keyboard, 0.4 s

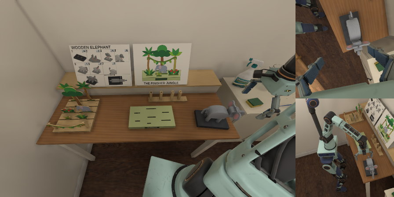R 500 446 319, 1 100 1, 9 -1 100, 138. Base. Camera 746, 0 78 63, 100 0 0

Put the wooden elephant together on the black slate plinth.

> d2 s1
